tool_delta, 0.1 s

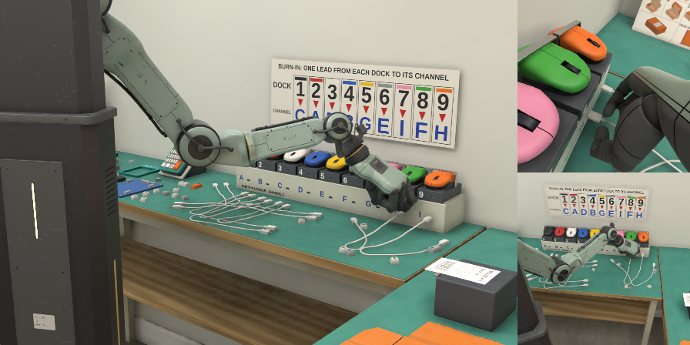R 338 506 1636, 19 93 31, 78 4 -62, 8, tips 22 37 129, 24 76 131, 8 54 77, -14 52 69. Base. Camera 552, 0 24 97, 100 0 0

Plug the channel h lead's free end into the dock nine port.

R473464493495501508499t500500500i500499500m500498509r500499506 B500500500
